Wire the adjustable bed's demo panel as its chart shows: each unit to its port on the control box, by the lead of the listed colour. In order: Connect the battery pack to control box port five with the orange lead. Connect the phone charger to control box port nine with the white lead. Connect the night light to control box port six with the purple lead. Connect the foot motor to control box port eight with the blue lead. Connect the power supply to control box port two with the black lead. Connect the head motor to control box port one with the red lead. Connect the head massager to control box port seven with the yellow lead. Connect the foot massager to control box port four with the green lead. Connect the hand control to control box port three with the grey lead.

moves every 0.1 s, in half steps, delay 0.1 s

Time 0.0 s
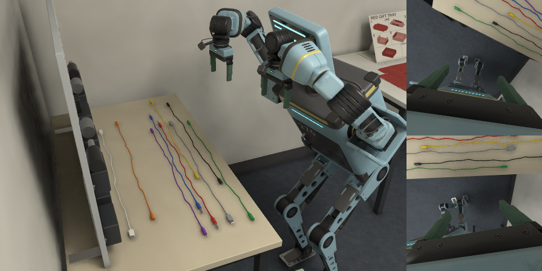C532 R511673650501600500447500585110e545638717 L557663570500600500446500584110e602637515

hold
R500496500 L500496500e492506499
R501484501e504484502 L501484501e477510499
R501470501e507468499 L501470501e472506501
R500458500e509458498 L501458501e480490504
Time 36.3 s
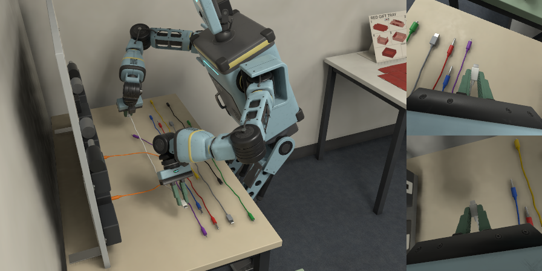C532 R403731677474582551590501544016e419649717 L479732516526582449412499453016e532668512

R609488545501506499500 L589484534500502497500
R604486542501506499500e503492521 L583482533500504497500
R569462530501500499500e507476517 L553460530501508499500e538480498
R527436516501494499500e512460519 L517436528500512500500
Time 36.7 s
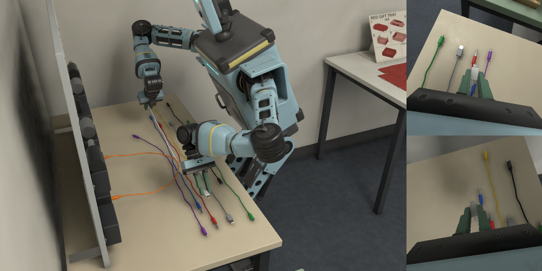C532 R427728686476582552591501541016e420647724 L498728524525582448410500456016e546667510

R480432499501492499500 L477430523499512499500e472464498
R448440487501488499500 L451438517500514497500e449456500
R432442483501482499500 L429442523501518499500e430452506
R424448487500472500500 L412450546500528500500e404440515
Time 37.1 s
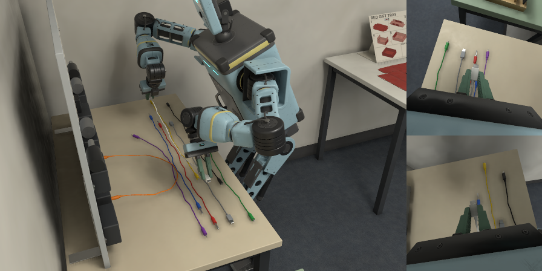C532 R425714687473582551588500547016e422639728 L495714529520582446406500465016e543659510

R424462492500464503500 L401462566500534500500e385420530
R427474495500458503500 L394472580500538500500
R431482497500456500500 L394480586500540500500
R434484497500458500500 L395484587500542500500
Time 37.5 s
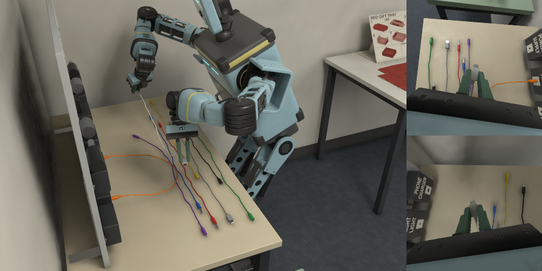C532 R409705684461582542574500567016e425634734 L474705542507582443401500488016e519645516

R436484497500458503500 L397484589501542501500
R438484499500458503500 L398484590501540501500
R438484499500458500500 L397484591500540503500
R436484497500458500500 L395484593500542503500
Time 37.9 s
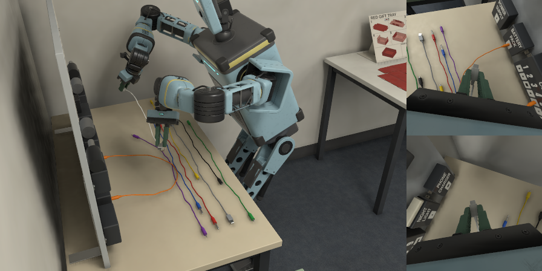C532 R394702684450582528549500587016e428634742 L452701561490582444402501519016e497642528

R436484497500456503500 L395486590501542501500
R439486498500456503500e516504534 L397488591500542500500e450428595
R445490498500458500500 L399490592500544500500e456432592
R452494500500460500500 L398488593501546501500e457492572
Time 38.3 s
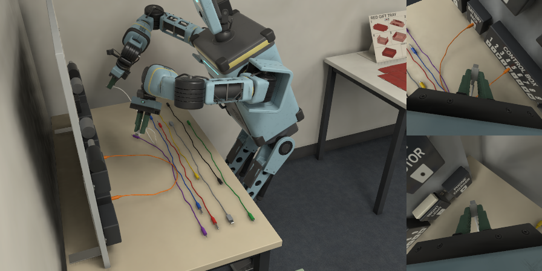C532 R380699683444582511518500598016e432636750 L429699582473582449412501548016e483635546

R457502500500462500500 L402502592501548501500e458530556
R463506501501462501500 L404508590501548501500e462526557
R469510501500462503500 L407512591501548501500
R471524504499464501500 L409522591501550501500
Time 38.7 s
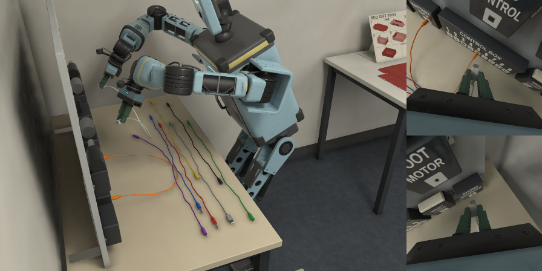C532 R371699683443582494488500599016e434639756 L407698602457582462435501576016e473636562

R473544503500470500500 L423542579501542501500
R479568500500478500500 L443568556501530501500
R485590498500486500500 L460590533501518501500
R488600495e481530479 L472602514
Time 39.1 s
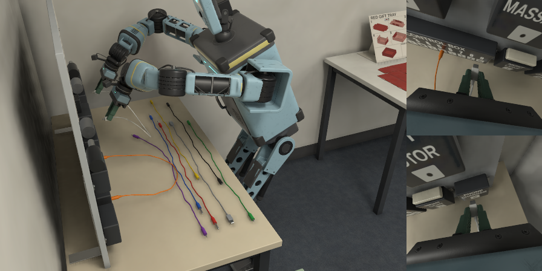C532 R365709684446582481466500594016e434644758 L391707619448582477460501592016e467645574

R486592493 L479596503501502501500
R481572493 L479576494
R481552493 L481554490
R486528493 L485530495
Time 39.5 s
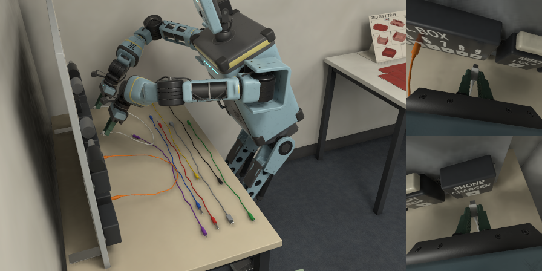C532 R362728683447582479464500593016e430651753 L385727621447582479464500593016e465658580

R492512497 L490514495
hold
L500502497
hold
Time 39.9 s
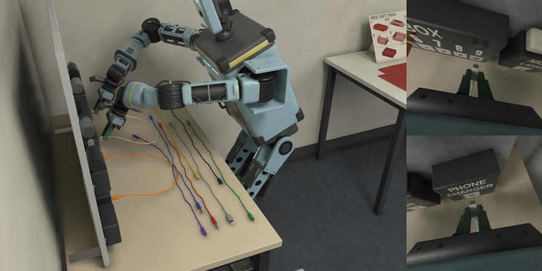C532 R359732682447582479464500593016e428653750 L383731620447582479464500593016e465661582

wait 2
R500500500
R497500500 L496500498
R493500498 L492500497
R492500499501502501500e497510497 L492500497
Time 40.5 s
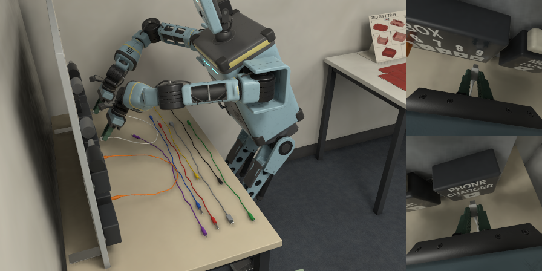C532 R359732682447582479464500593016e428653750 L382731620447582479463500593016e465662582

R492500499e497514497 L492500497
R492502499e497510497 L490498495499498501500
R490500498500500500500e497506497 L492498497
R492502499e495500491 L492502497500500500500
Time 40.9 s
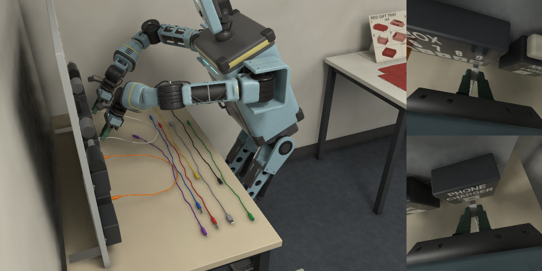C532 R357732681446582480465499594016e428655749 L380731619447582478463500593016e465662583

R492496497e496498493 L490498495
R490498495 L490498495
R488500495 L488500495
R485500495 L485500495
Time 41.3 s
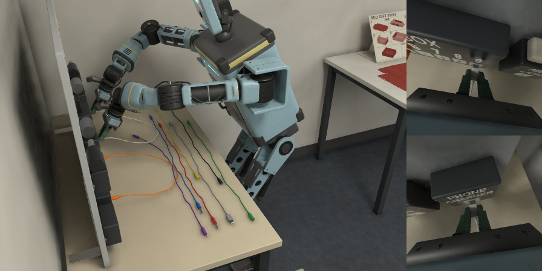C532 R356732681446582480465499594016e427655748 L379731619447582479463500593016e464663583

R485500495 L483500493
R482500495 L481500493
R479498494 L479500492
R476498494 L475500490
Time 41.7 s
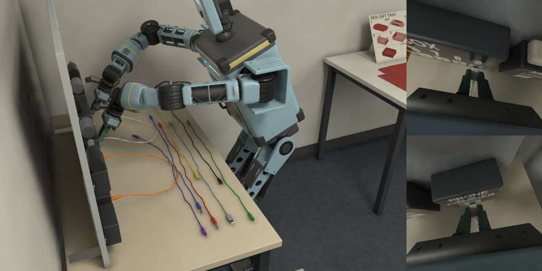C532 R355733681447583481465499594016e426655747 L378731618448583478463501593016e464664585

R475500493 L474500491
R479500494 L479500492
hold
hold
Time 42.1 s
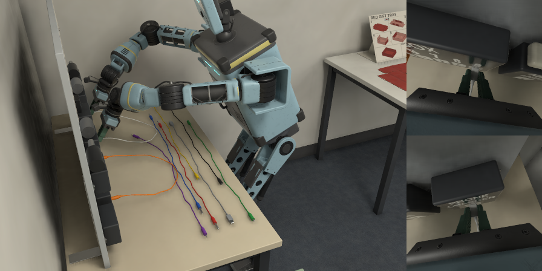C532 R354732680448583481464499593016e426655745 L377731618449583479463501593016e464664586

R486500496498500504511 L485500495500500506511
R490500498 L489500496
R499502501 L499502501
R504504502 L507504505
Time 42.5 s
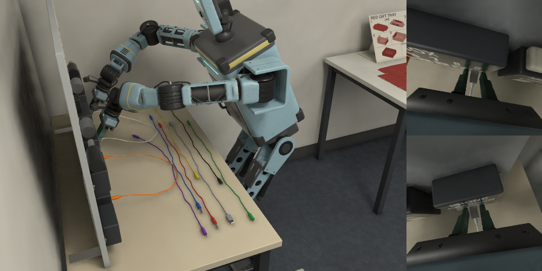C532 R353732680447582480464499593027e426655746 L376731617447582478463500593027e464664585

R505504503 L507500505
R507500502 L507496502
R510494502500502500500 L519486497500498500500
R517486501500504500500 L535474488500492500500
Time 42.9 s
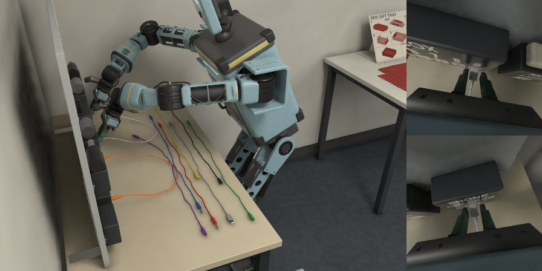C532 R354732680446582480464499593027e426655747 L378731618447582479463500593027e464663584

R530476500500508500500 L561462470500484500500
R540470502500510500500 L587458450500478500497
R545470500500512500500 L598468435501472499500
R548476497500514500497 L598484427500468497500
